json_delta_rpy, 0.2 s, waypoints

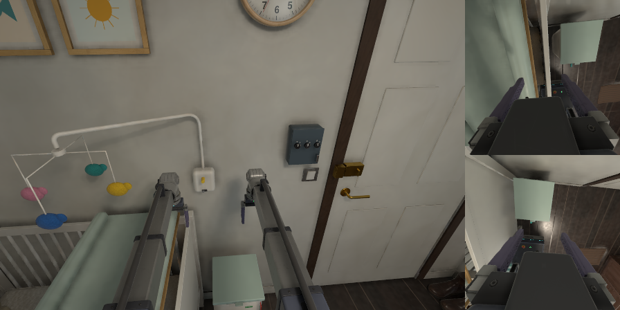R 794 -172 1034, 0 0 -100, 0 -100 0, 80. L 794 168 1037, 0 0 -100, 0 -100 0, 80. Camera 65 -21 1770, 88 -7 -48, -8 -100 -1

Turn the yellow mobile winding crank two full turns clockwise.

{"right": {"position": {"x": -0.2, "y": 0.1, "z": -0.1}, "rotation": {"roll": -0.1, "pitch": -0.1, "yaw": 0.0}}, "left": {"position": {"x": 8.1, "y": -9.2, "z": 1.1}, "rotation": {"roll": 0.0, "pitch": -4.0, "yaw": 0.0}, "grip": 0.60}}
